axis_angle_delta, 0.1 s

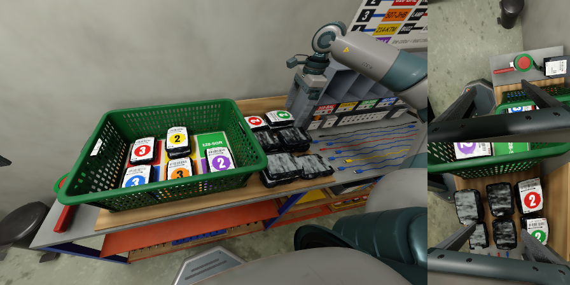R 503 -495 251, 0 1 -100, 92 -39 0, 128. L 442 436 294, 0 0 -100, 99 -12 0, 128. Base. Head -18 46. Camera 130 -25 595, 66 -22 -72, -31 -95 0

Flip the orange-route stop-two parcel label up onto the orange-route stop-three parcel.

right position: 0.6 -5.1 -1.5; rotation: -0.03 -0.01 1.00 11.5
base: 0.0 0.0 0.0
head: 0.1 0.0
